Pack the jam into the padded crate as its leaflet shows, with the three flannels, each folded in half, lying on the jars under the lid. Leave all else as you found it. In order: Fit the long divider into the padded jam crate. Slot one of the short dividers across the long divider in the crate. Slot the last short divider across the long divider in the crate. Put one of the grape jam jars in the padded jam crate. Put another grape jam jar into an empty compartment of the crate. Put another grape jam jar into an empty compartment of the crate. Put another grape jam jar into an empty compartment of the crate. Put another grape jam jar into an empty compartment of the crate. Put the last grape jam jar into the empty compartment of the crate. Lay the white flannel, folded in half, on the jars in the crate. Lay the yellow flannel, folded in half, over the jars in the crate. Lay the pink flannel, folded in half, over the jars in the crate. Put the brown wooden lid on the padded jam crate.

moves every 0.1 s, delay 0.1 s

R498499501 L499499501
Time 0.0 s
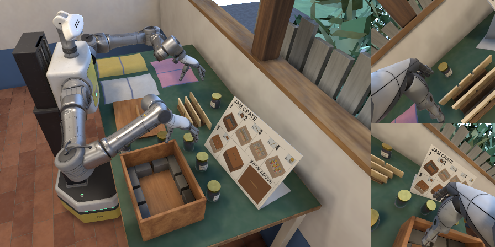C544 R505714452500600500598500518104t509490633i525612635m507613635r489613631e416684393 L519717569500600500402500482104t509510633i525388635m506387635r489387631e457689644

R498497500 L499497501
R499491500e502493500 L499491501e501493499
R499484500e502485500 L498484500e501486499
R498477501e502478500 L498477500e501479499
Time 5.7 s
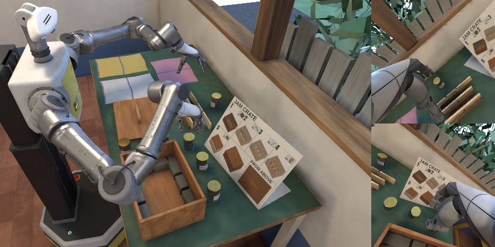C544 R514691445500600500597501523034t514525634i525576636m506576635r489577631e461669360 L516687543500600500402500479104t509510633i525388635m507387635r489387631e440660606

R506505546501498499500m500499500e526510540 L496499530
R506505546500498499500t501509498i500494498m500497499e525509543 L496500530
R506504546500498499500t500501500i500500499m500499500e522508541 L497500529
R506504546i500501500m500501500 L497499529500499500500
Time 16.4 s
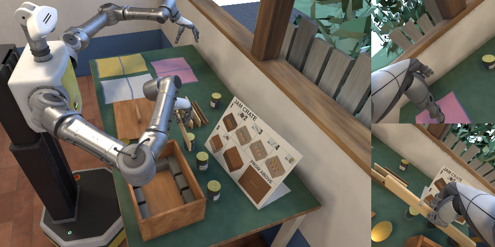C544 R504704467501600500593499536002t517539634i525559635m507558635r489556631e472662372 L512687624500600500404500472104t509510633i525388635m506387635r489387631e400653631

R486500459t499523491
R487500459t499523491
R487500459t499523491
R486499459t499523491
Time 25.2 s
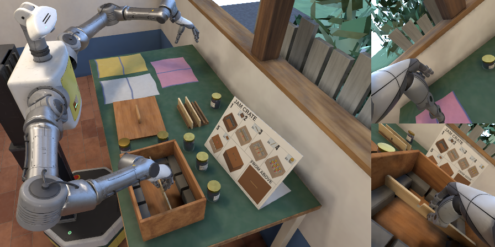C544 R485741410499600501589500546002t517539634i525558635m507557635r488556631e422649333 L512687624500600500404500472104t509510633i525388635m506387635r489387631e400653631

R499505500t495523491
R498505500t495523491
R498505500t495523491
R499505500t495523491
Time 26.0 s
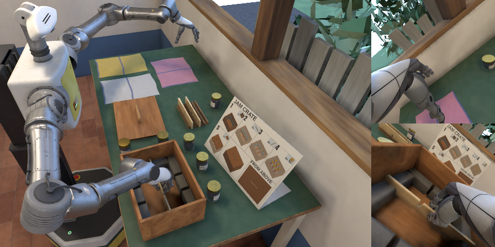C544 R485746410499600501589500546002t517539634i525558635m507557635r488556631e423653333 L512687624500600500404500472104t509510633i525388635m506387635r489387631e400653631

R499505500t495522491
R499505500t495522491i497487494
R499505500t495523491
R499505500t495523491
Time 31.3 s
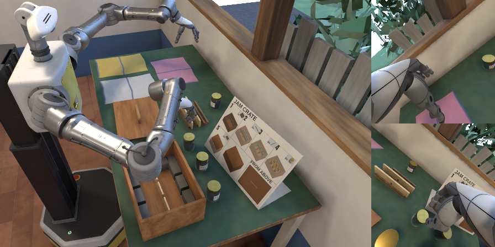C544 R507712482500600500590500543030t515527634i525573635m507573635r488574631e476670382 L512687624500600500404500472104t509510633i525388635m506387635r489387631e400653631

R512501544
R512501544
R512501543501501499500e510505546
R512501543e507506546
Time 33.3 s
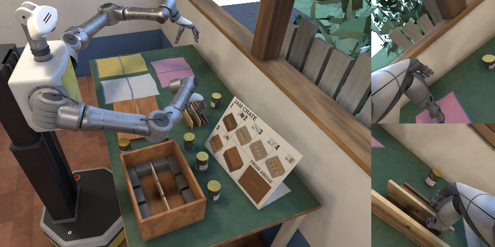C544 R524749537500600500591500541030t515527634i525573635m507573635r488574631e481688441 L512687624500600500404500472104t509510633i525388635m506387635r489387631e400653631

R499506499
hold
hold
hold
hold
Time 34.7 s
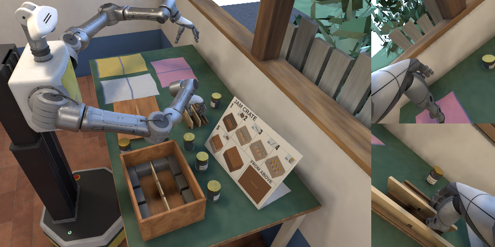C544 R524751536500600500591500541029t515528634i525573635m507573636r488574631e480689440 L512687624500600500404500472104t509510633i525388635m506387635r489387631e400653631

Rt501504500i500496500m500494500r500495500
Rt501503500i500496500m500494500r500495500
Rt500503500i500496500m500494499r500495500
Rt501503500i500496500m500494499r500495500
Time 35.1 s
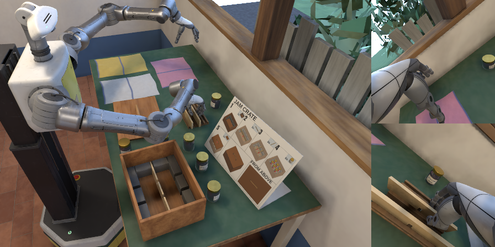C544 R524751536500600500591500541017t516533634i525567635m507565636r488567631e480689440 L512687624500600500404500472104t509510633i525388635m506387635r489387631e400653631

Rt501504500i500496500m500495500r500495500
Ri500496500m500496500r500495500
Rt501504500i500495500m500496500r500495500
Rt500499500i500495500m499500500r500495500
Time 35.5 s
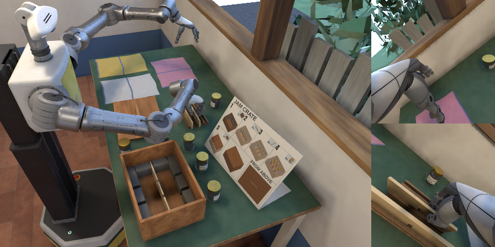C544 R524751536500600500591500541008t516537634i525563635m507559635r488561631e480689440 L512687624500600500404500472104t509510633i525388635m506387635r489387631e400653631

Ri500495500r500496500
Rt500502500i500499500m500499500r500497500
Rt501513497i499496498m500496499r500497500
Rt503522493i498492496m500493497
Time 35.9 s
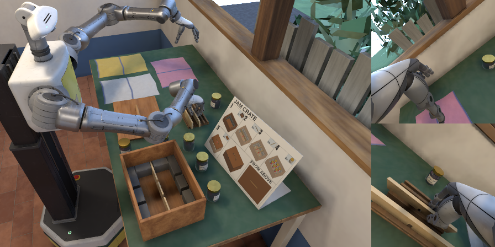C544 R524751536500600500591500541007t516535634i525558636m506559636r488556631e480689440 L512687624500600500404500472104t509510633i525388635m506387635r489387631e400653631

Rt503527489i497488494m500492496r500495498
Rt503525490r501494497
Rt503525490i497487495m499491496
Rt502525490
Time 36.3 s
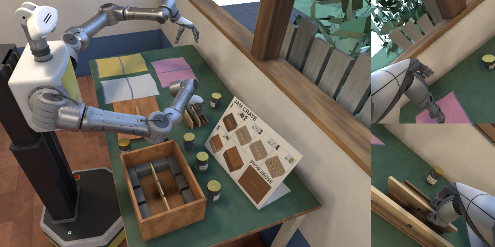C544 R524751536500600500591500541003t517539634i524558635m507557635r489555632e480689440 L512687624500600500404500472104t509510633i525388635m506387635r489387631e400653631

Rt502525490
Rt502525490
R499499499500501500500t502525490
Rt502525490
Rt502525490
R499495499t502525490i499488495
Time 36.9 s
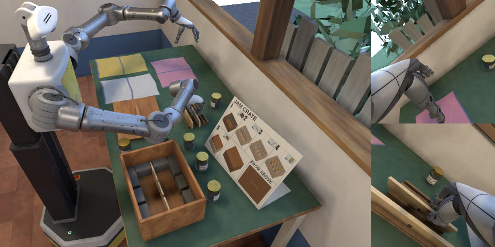C544 R524751537500600500591500541002t517539634i523558635m506557636r489555632e480689441 L512687624500600500404500472104t509510633i525388635m506387635r489387631e400653631

R499489499t502525490
R499480499t502525490
R499472499t502525490m500492496
R500464499t502525490
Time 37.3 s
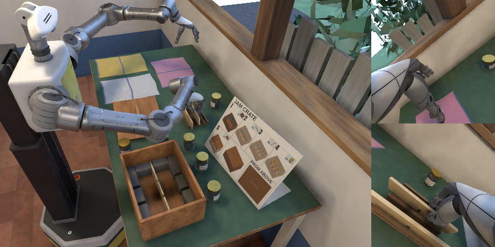C544 R524746537500600500591500540002t517539634i525558635m506556635r489554631e481687440 L512687624500600500404500472104t509510633i525388635m506387635r489387631e400653631

R500459499t502525490r499496498
R499457497t502525490e505482500
R497457495t502525490r500496498
R496458491t502525490
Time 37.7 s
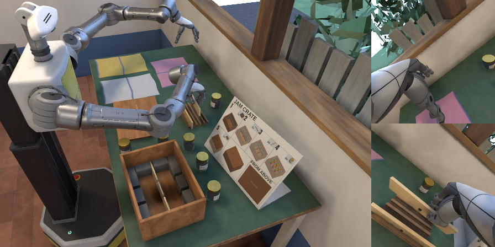C544 R524729536500600500592500540002t517539634i525558635m506556635r488554631e484679439 L512687624500600500404500472104t509510633i525388635m506387635r489387631e400653631

R495458488t502525490
R494459485t502525490
R493461482t502525490
R491466476500502501500t502525490e503488484
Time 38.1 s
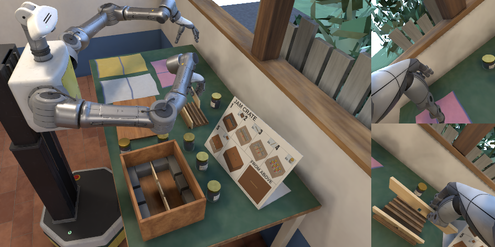C544 R522712531501600500592499540002t517539634i525558635m506556635r489554631e486670434 L512687624500600500404500472104t509510633i525388635m506387635r489387631e400653631

R490474471500506501500t502525490
R489483466499510500500t502525490
R489491462499513500500t501525490
R488496459500514501500t501525490
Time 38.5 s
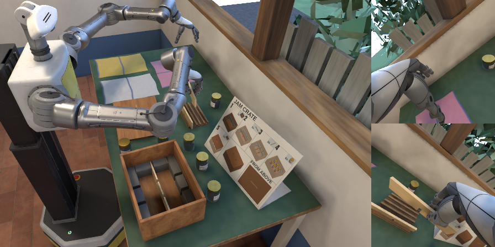C544 R518702519501600500595499531002t517539634i525558635m506556635r489554631e487665425 L512687624500600500404500472104t509510633i525388635m506387635r489387631e400653631

R488499458500514501500t501525490
R488501457499514501500t501525490
R487501458499514501500t501525490
R487501458499514501500t501525490e497492475
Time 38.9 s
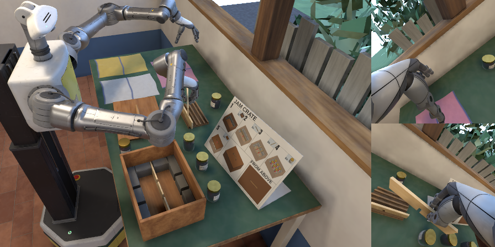C544 R513702502501600500599499511002t517539634i525558635m506556635r489554631e486664413 L512687624500600500404500472104t509510633i525388635m506387635r489387631e400653631

R488501458499514501500t501525490e497480472
R488500457499514500500t501525490e496471472
R488500457499514500500t501525490e494473474 Le504504499
R488500458499514501500t501525490e493478476
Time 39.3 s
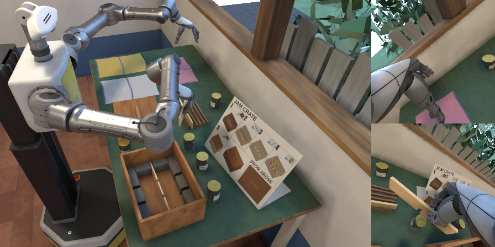C544 R507702485501600500600499491002t517539634i525558635m506556635r489554631e485657401 L512687624500600500404500472104t509510633i525388635m506387635r489387631e400653631

R488500458499514501500t501525490e491475474
R488500458500514501500t501525490e489472475
R487501457500515501500t501525490e488477475
R487500457499515501500t501525490e488480476
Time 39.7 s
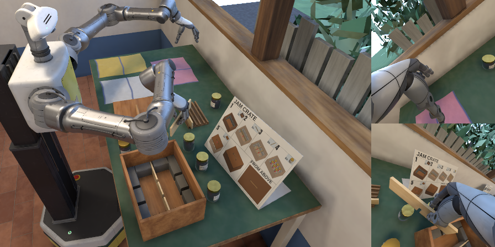C544 R502703468501600500596499471002t517539634i525558635m506556635r489554631e480646390 L512687624500600500404500472104t509510633i525388635m506387635r489387631e400654631

R488501457499514501500t501525490e487486476
R488501458499514501500t501525490e486488475
R488501458500514501500t501525490i498488495e483484476
R488500458500514501500t501525490
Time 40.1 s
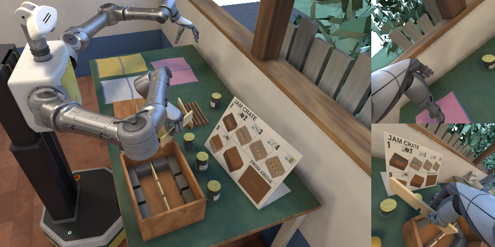C544 R497703450500600500588500452002t517539634i525558635m506556635r489554631e474639379 L512687624500600500404500472104t509510633i525388635m506387635r489387631e400653631

R487500457499514500500t501525490
R487501457499514500500t501525490i498489495
R488501458499514501500t501525490
R488501458500514501500t501525490
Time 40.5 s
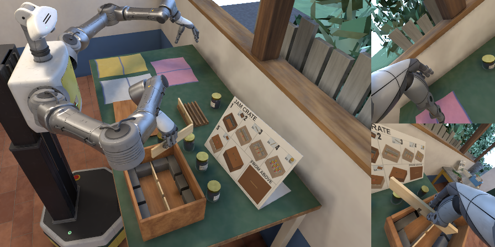C544 R492703433500600500577500436002t517539634i525558635m506557635r489554631e466635367 L512687624500600500404500472104t509510633i525388635m506387635r489387631e400654631

R488501458500514500500t501525490
R487501458499514500500t501525490
R487500459499514501500t501525490
R488500461500514501500t501525490
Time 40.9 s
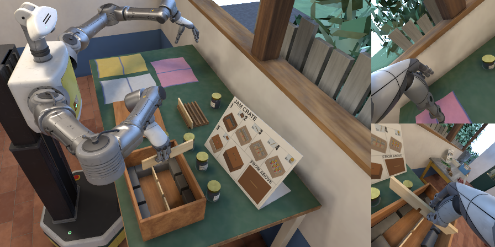C544 R486704416500600500562500421002t517539634i525559635m506557635r489554631e455634355 L512687624500600500404500472104t509510633i525388635m506387635r489387631e400654631

R489500464500512500500t501525490
R491502469499510500500t501525490
R492506474499509500500t501525490
R494511482499507500500t500525490
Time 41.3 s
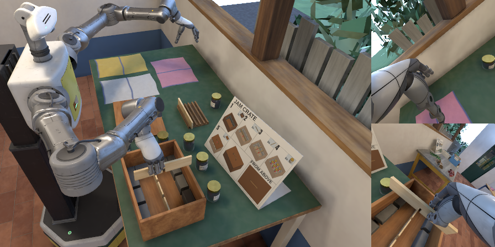C544 R482705401500600500548500412002t517539634i525559635m506557635r489554631e443633347 L511687624500600500404500472104t509510633i525388635m506387635r489387631e400654631

R497515490t500525490
R499516496t500525490
R499514499t500525490
R498509500t500525490
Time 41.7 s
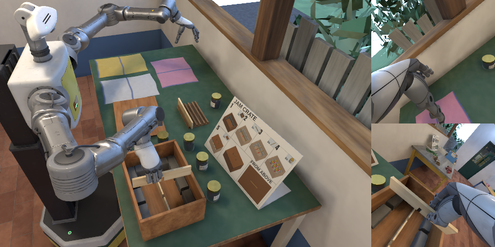C544 R481711398499600499544500410002t517539634i525559635m506557635r489554631e440635345 L512687624500600500404500472104t509510633i525388635m506387635r489387631e400654631

Rt500525490
R499500500t500525490
Rt500525490
Rt500525490
Rt500525490
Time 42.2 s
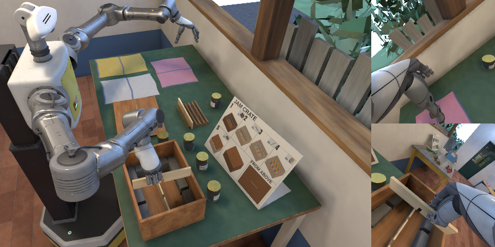C544 R481713398500600499544500410002t517539634i525559635m506557635r489554631e441636345 L512687624500600500404500472104t509510633i525388635m506387635r489387631e400654631

Rt500525490
R499500500t500525490
Rt500525490
Rt500525490
R499499500t500525490
Rt500525490
Rt500525490
R499501499501499499500t500525490i498489496
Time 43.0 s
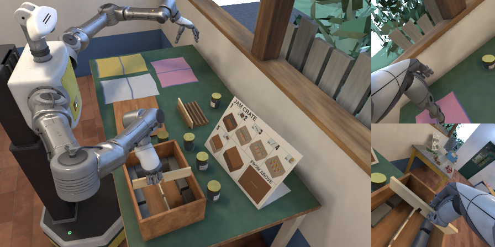C544 R481713398500600499544500410002t517539634i525559635m506557635r489554631e442636345 L512687624500600500404500472104t509510633i525388635m506387635r489387631e400654631

R499502498502498499500t500525490
R499503498502497499500t500525490
R500502498502497499500t500525490
R500502498502497498500t500525490
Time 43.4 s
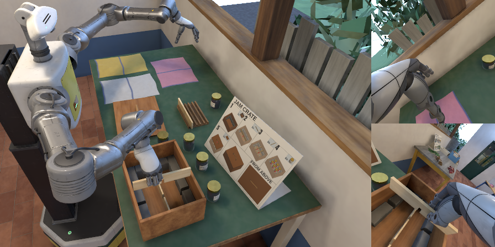C544 R481714397501600501547501412003t517539634i525559635m506557635r489554631e440636344 L512687624500600500404500472104t509510633i525388635m506387635r489387631e400654631

R500502498502497498500t500525490
Rt500525490
Rt500525490
Rt500525490r500497499
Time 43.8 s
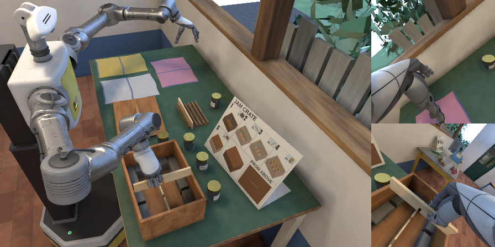C544 R482715397502600503550502413003t517539634i525559635m506557635r489554631e437636343 L512687624500600500404500472104t509510633i525388635m506387635r489387631e400654631

Rt500525490
R499500500t500525490
R499502500t500525490r500496498
R499504500t500525490
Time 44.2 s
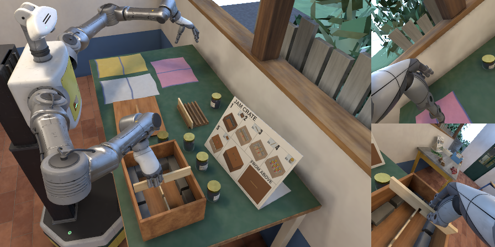C544 R482716397502600503550502413003t517539634i525559635m506557636r489555631e437636343 L512687624500600500404500472104t509510633i525388635m506387635r489387631e400654631

R499505500t500525490
R499505500t500525490e505500503
R499505499t500525490
R499505499t500525490
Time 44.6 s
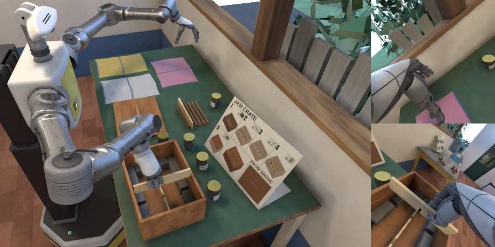C544 R482718397502600503550502413003t517539634i525559635m506557636r489554631e438636343 L512687624500600500404500472104t509510633i525388635m506387635r489387631e400654631

R498505500t500525490
R499505500t499525490
R499505500t499525490
R499505499t499525490
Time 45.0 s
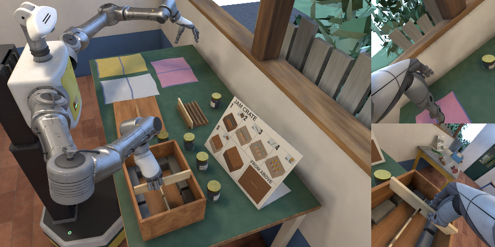C544 R482721397502600503549502413003t517539634i525559635m506557636r489554631e439637343 L512687624500600500404500472104t509510633i525388635m506387635r489387631e400654631

R499505500t499525490
R499505500t499525490
R499505500t499525490
R499505499t499525490
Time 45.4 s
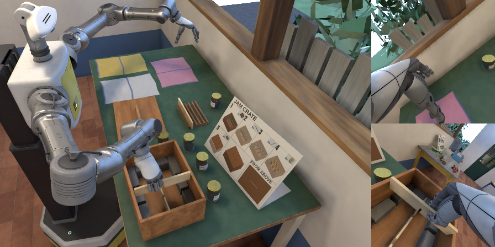C544 R482723397502600503550502413003t517539634i525559635m506557635r489554631e440638344 L512687624500600500404500472104t509510633i525388635m506387635r489387631e400654631

R499505499t499525490
R499505500t499525490
R499505500t499525490
R499505500t499525490
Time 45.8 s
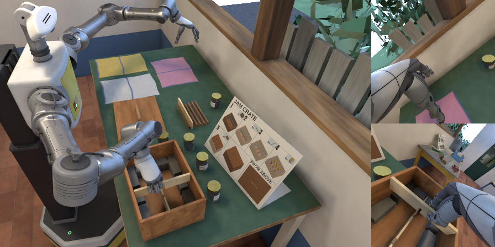C544 R482726397502600503550502413003t517539634i525559635m506557635r489554631e441640344 L512687624500600500404500472104t509510633i525388635m506387635r489387631e400654631

R499505500t499525490
R499505500499500500500t499525490
R499505499t499525490
R499505499t499525490
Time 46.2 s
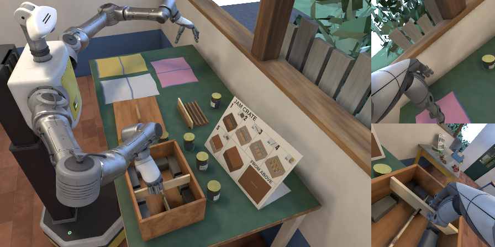C544 R482728397502600503550501413003t517539634i525559635m506557635r489554631e442641344 L512687624500600500404500472104t509510633i525388635m506387635r489387631e400654631

R499505500t499525490
R499505500t499525490
R499505500t499525490
R499505500t499525490
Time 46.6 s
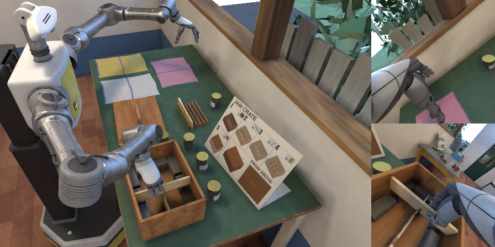C544 R482731397502600503549501413003t517539634i525559635m506557636r489554631e443642345 L512687624500600500404500472104t509510633i525388635m506387635r489387631e400654631

R499505500t499525490
R499505499t499524490
R499505499t499524490
R499505500t499524490
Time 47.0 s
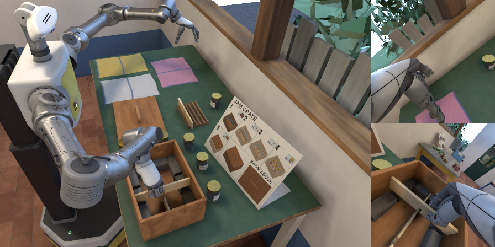C544 R482733397502600503550501413002t517539634i525559636m506557636r489554631e444644345 L512687624500600500404500472104t509510633i525388635m506387635r489387631e400654631

R499505500t499524490
R499505500t499524490
R499505500t499524490
R499505500t499524490
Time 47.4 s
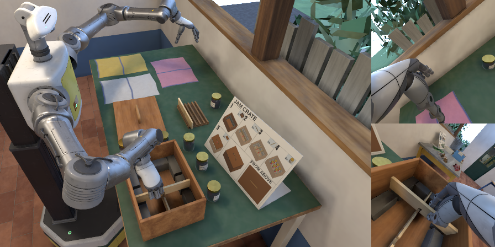C544 R482736397502600503550501413002t517539634i525559636m506557636r489554631e445645345 L512687624500600500404500472104t509510633i525388635m506387635r489387631e400654631

R499503500t498524490
Rt498524490
Rt498524490
Rt498524490
Rt498524490
R500501499t498524490
R500503499499499499500t498524490
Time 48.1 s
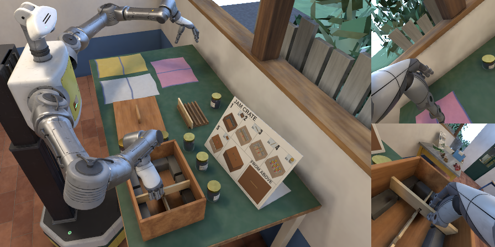C544 R482737397502600503550501413002t517539634i525559636m506557636r489554631e445646346 L512687624500600500404500472104t509510633i525388635m506387635r489387631e400654631

R500505499t498524490
R499505499t498524490
R499505499t498524490
R499505500t498524490
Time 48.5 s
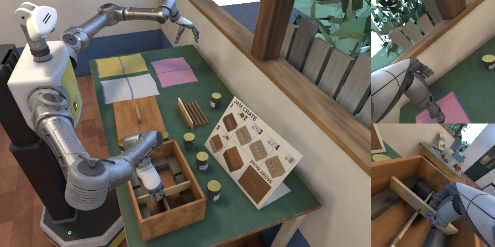C544 R482739397503600502550500414002t517539634i525559636m506557636r489554631e446648346 L512687624500600500404500472104t509510633i525388635m506387635r489387631e400654631

R499505500t498524490
R499505500t498524490
R499505500t498524490
R499505500t498524490
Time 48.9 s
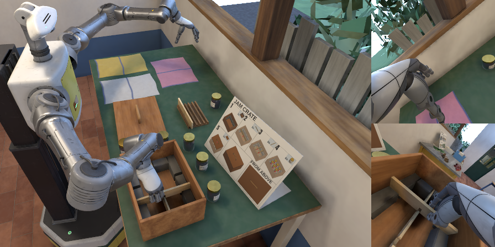C544 R482741397503600502550500414002t517539634i525559636m506557636r489554631e447649346 L512687624500600500404500472104t509510633i525388635m506387635r489387631e400654631

R499505500t498524490
R499505499t498524490
R499505499t498524490
R499505500t498524490
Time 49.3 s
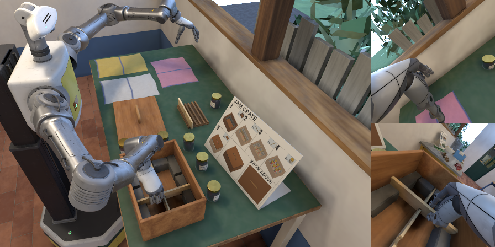C544 R482744397503600502550500414002t517539634i525559636m506557636r489554631e448651347 L512687624500600500404500472104t509510633i525388635m506387635r489387631e400654631

R499505500t498524491
R499505500t498524491
R499505500t498524490
R499505499t498524490r500497499
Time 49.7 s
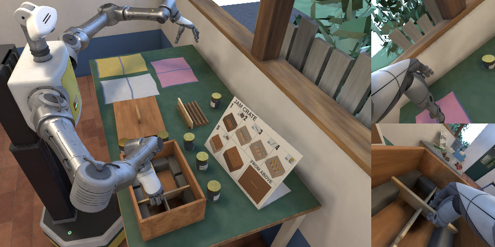C544 R482747397503600502550500414002t517539634i525559636m506557635r489554631e448652347 L512687624500600500404500472104t509510633i525388635m506387635r489387631e400654631

R499505499t498524490
R499505500t498524490
R499505500t497523491r500496498
R499505500t497523491
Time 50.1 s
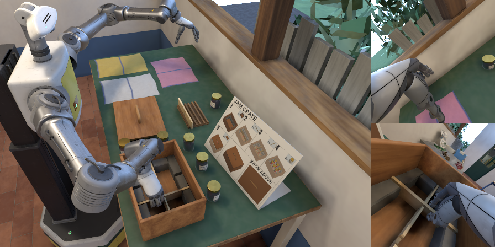C544 R482749397503600502550500414002t517539634i525559636m506557636r488555632e449654348 L512687624500600500404500472104t509510633i525388635m506387635r489387631e400654631

Rt497523491
R499499499t497524490r500497499
Rt497524491
Rt497523491
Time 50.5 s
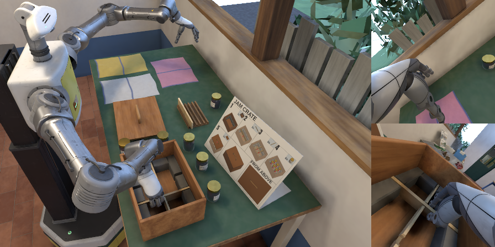C544 R482750397503600502550500414002t517539634i525559636m506557635r488554631e449654348 L511687624500600500404500472104t509510633i525388635m506387635r489387631e400654631

Rt497523491
Rt497524490
Rt497524490
Rt498514495i499493497m500495497r500498499
Rt500502500i500499500m500499500r500499500
Rt500499500i500501500m500501500r500501500
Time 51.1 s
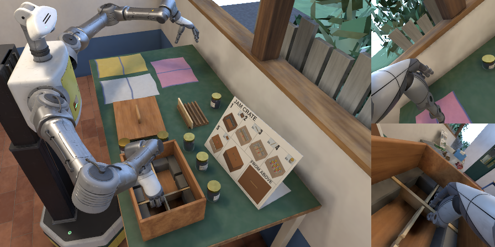C544 R482750397503600502550500414003t517539634i525559636m507557635r488554631e449654348 L512687624500600500404500472104t509510633i525388635m506387635r489387631e400654631

hold
Rt500500499i500501500m500501500r500502500
Ri500501500m500501500r500502500
Rt500497500i500504500m500505500r500504500
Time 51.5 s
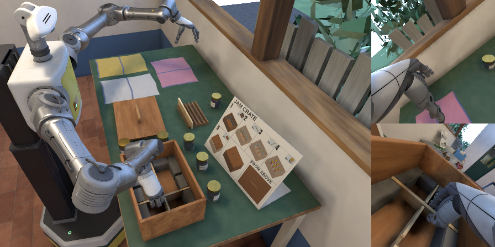C544 R482750397503600502550500414007t516536634i525560636m507558636r488556632e449654348 L512687624500600500404500472104t509510633i525388635m506387635r489387631e400654631

Rt499493500i500509500m500510500r500508499
Rt498490500i500511500m500513500r500513500
Rt499493500r501510500
Rt500498500r501509500
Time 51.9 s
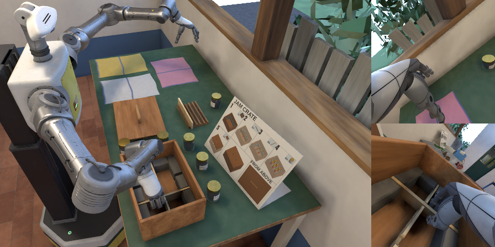C544 R482750397503600502550500414021t515530634i525569636m507567636r488564631e449654348 L512687624500600500404500472104t509510633i525388635m506387635r489387631e400654631

hold
hold
hold
hold
